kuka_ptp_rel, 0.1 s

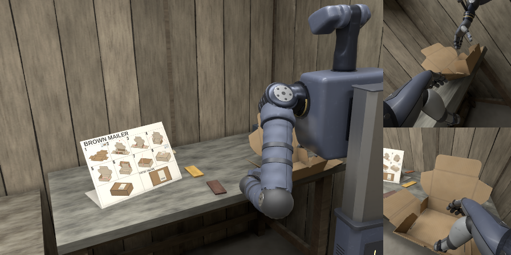R joints -8 38 -13 129 48 -52 25, 409 -128 933, 0 53 -85, 96 25 16, 85, tips 15 -3 125, 21 97 125, 4 96 126, -13 97 122, -28 98 106. L joints -46 19 1 122 -83 26 90, 302 154 842, 47 -36 -80, -64 48 -60, 85, tips 15 3 124, 21 -97 125, 4 -97 125, -13 -97 122, -28 -97 106. Torso joints 768. Base. Camera -893 744 1522, 93 -22 -30, -24 -97 -4

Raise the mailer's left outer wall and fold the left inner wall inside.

R: PTP_REL {A1 0.85, A2 -0.82, A3 -1.79, A4 1.29, A5 -5.54, A6 -3.68, A7 1.37}
R: GRIP(84.4)
L: PTP_REL {A1 -0.04, A2 -0.02, A3 0.02, A4 0.02, A5 0.05, A6 0.02, A7 -0.07}
L: GRIP(84.8)
